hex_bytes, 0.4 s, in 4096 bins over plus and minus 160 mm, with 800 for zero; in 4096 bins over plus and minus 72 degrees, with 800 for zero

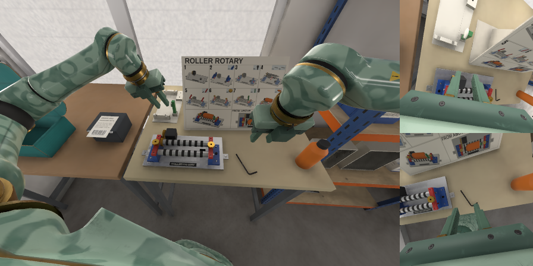R 172 308 247, -1 97 25, 100 2 -3, 34. L -140 325 423, 31 93 19, 95 -31 -3, 26. Base. Head 20 49. Camera 487, 0 76 65, 100 0 0

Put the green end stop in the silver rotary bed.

6D6CA953782F904779B039DD8478F983676D44BC36800800800800800
